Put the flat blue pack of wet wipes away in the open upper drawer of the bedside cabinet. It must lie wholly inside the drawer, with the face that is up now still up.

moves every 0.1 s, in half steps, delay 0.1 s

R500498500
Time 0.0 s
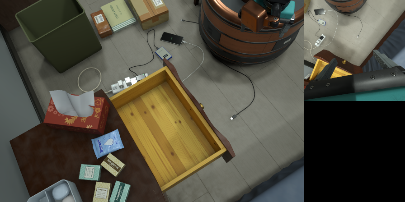C568 R571692383500600500597500475110

R482500491497502501500
R452504471494506506500
R417508451489512510500
R395510434485516512500
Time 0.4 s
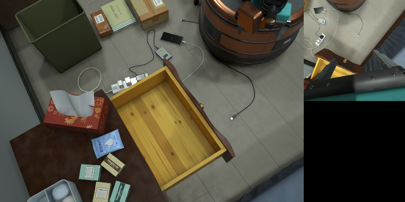C568 R565692379498600497596501472110

R381512427484520513500
R376512423482522517500
R372512421479522517500
R371512423478524519497
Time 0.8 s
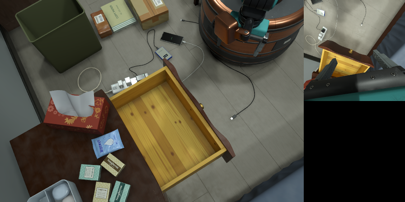C568 R548694368491599490593505462110

R371514423478524519500
R370514422477524521497
R372514421477526521500
R372516421477526521496
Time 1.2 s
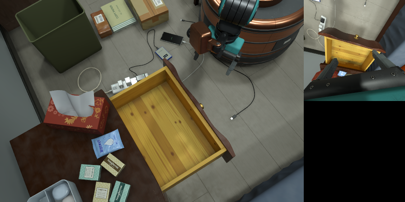C568 R527697355479596480586508450104

R372516421475526520500
R371518423474526521496
R371518423474526521500
R374518422476528522496
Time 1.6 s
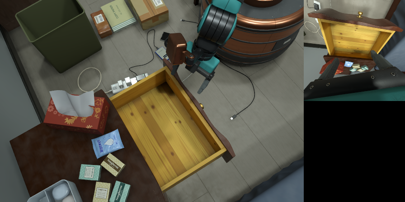C568 R506700342466590472576510436096

R373520424476526522500
R375522425477526521500
R375522425475526520500
R376524423475526520500
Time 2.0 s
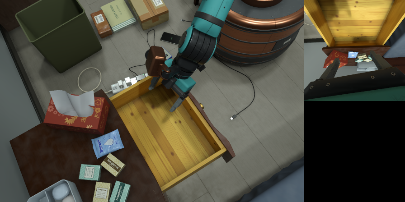C568 R482705328450580467563508423092

R375524425477524521500
R375526425478522519497
R378524427481520518497
R384524429482520517500
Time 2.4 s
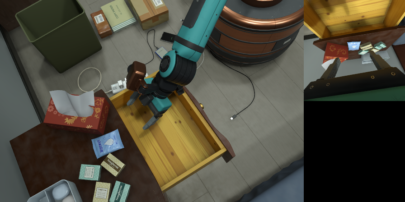C568 R464709317440572466553505415089

R397520438484518513500
R412518448485514512500
R438510464
R465504480494504506500
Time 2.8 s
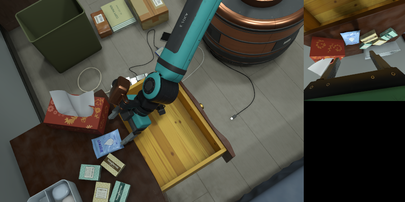C568 R447713307432565466545501411089

hold
hold
hold
hold
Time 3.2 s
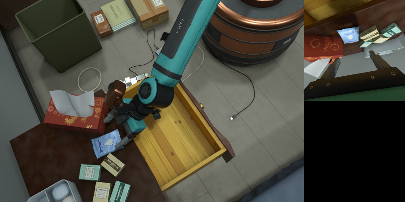C568 R444714305430563466544500410089

hold
hold
R503492499
hold
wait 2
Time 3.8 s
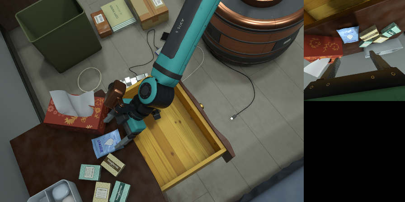C568 R444713305430563466544500410089

hold
R498524503499504504500
R493554503497508508500
R487582501496512509500
R484590499495512511500
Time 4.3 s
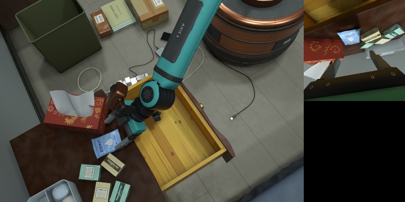C568 R443720305427561468541500409089

R482586498496510509500
R484574499
R487558498
R489542498
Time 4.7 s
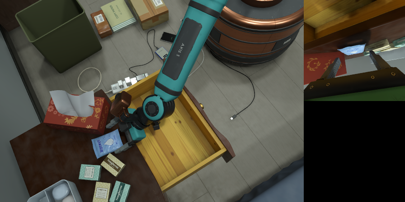C568 R440734305424557470537500407089

R494524498
hold
hold
hold
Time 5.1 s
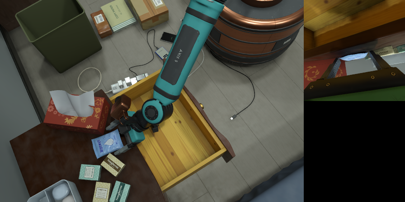C568 R439737305424557470537500407089

R502498501500500500474
hold
hold
hold
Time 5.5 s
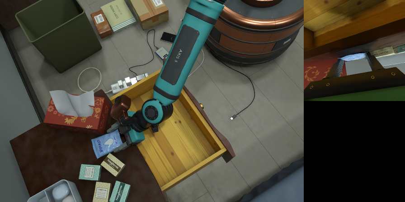C568 R439737305424557470536500407063

R503496502
R517494507
R531494511
R535494513
R528494511
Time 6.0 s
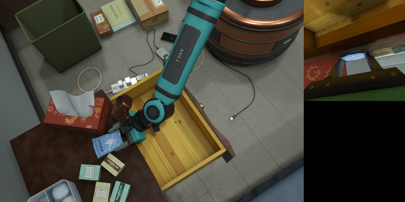C568 R441737305424557470537500407063

R516496508
R508498505500500500527
hold
hold
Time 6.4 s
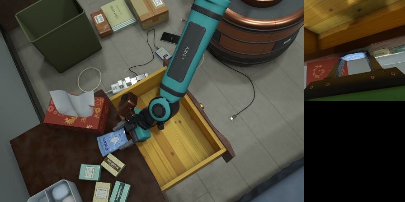C568 R445737307424557470537500407074

hold
R498496499
R483496493
R469496489
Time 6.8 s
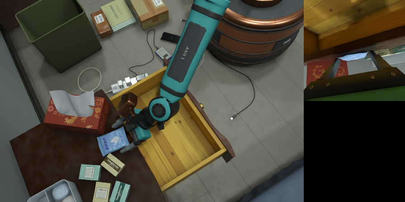C568 R444737306424557470537500407090

R467496488
R475496491
hold
hold
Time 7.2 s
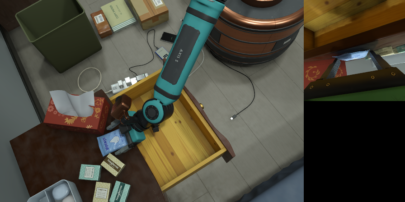C568 R439737305424557470537500407090

hold
hold
R502496501500500500465
hold
hold
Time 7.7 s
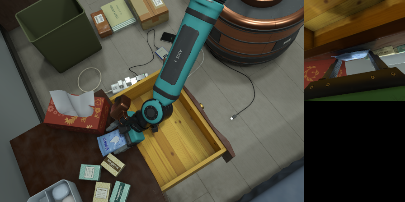C568 R439737304424557470537500407060

hold
R502496501500500500497
hold
R502486501
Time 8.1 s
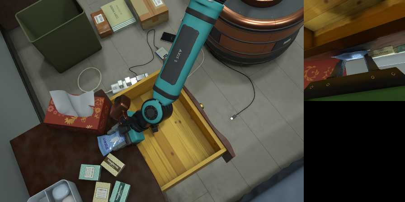C568 R439737304424557470537500407053

R506468502
R513448506
R527432510
R536428514500500500503
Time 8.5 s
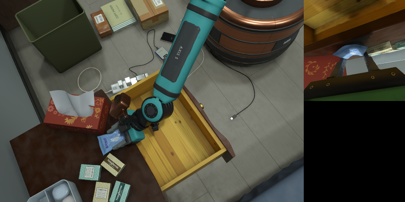C568 R441731305424557470537500407053

R546434518
R540450516
R526470512500500500497
hold
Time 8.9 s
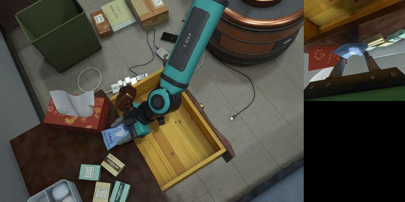C568 R446723307424557470537500407056

R503494502500500500490
R502496501
R502496501499500502510
hold
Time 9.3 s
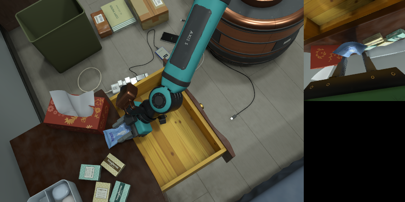C568 R447722308424557470537500407047

hold
R502496501500502500497
hold
hold
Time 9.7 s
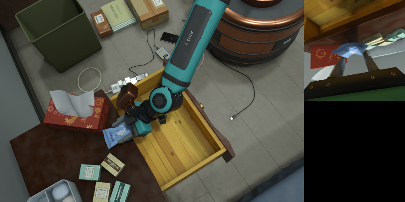C568 R447722308424557470536500407053

hold
hold
hold
R502496501500498500503
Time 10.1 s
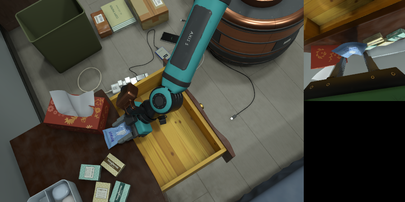C568 R447722308424557471536500407053

hold
R502496501500500500497
R513496513500508500500
R531496530500522500500
